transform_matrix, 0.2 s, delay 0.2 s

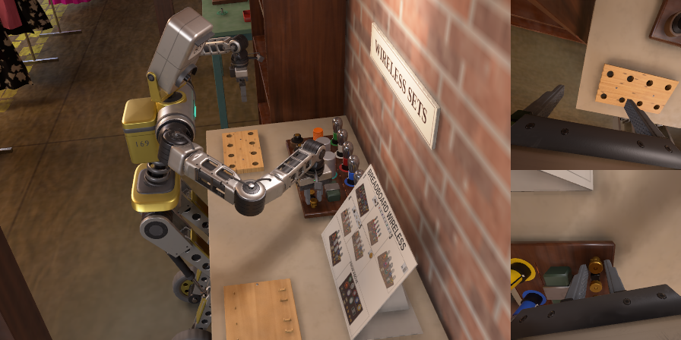R 478 -210 62, 0 9 -100, -98 -22 -2, 30. L 290 370 192, 0 0 -100, 0 -100 0, 110. Base. Camera 242 -1636 1216, 3 82 -58, 99 -9 -7
right matrix: 0.221 -0.975 0.004 0.478 -0.971 -0.220 0.091 -0.210 -0.088 -0.024 -0.996 0.062; gripper: 0.030
left matrix: 1.000 0.001 0.000 0.290 0.001 -1.000 -0.001 0.370 0.000 0.001 -1.000 0.192; gripper: 0.110
base: 0.000 0.000 0.000

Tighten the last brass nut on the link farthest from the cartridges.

right matrix: 0.926 -0.379 -0.006 0.478 -0.376 -0.922 0.090 -0.210 -0.040 -0.081 -0.996 0.062
